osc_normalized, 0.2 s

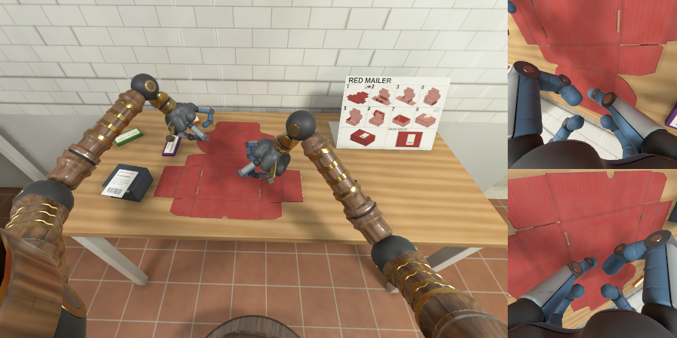R 641 104 81, 6 46 -89, 69 62 37, 15, tips 0 0 178, 35 0 132, 0 34 132, -34 0 132. L 777 327 104, 20 -51 -84, -67 55 -49, 15, tips 0 0 178, 34 0 132, 0 -34 132, -34 0 133. Base. Camera 114 16 727, 64 11 -76, 17 -99 0

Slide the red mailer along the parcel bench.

[0.036, 0.046, -0.130, -0.024, 0.108, 0.054, 0.85, 0.000, 0.000, 0.000, 0.000, 0.000, 0.000, 0.000, 0.000, 0.000, 0.000, 0.000, 0.000, 0.035, -0.282, -0.093, 0.077, 0.204, 0.099, 0.86, 0.000, 0.000, 0.000, 0.000, 0.000, 0.000, 0.000, 0.000, 0.000, 0.000, 0.000, 0.000, 0.000, 0.000, 0.000]
